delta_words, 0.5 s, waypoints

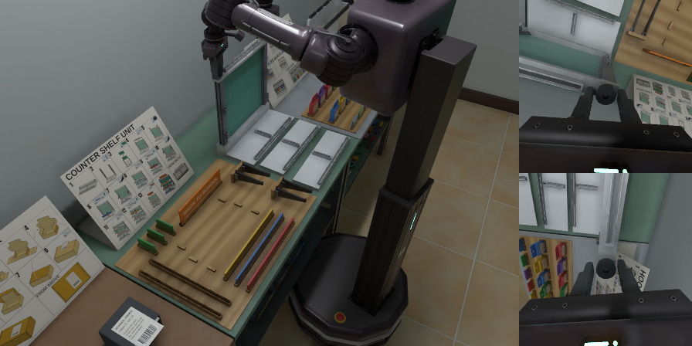R 14 769 1595, 0 100 0, -95 0 32, 37. L -148 771 1318, 0 100 0, -30 0 -95, 37. Base. Camera 1137, 0 69 72, 100 0 0

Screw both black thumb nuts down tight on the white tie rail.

R down 1 away 1 ccw 66 L left 1 ccw 66 B500500500
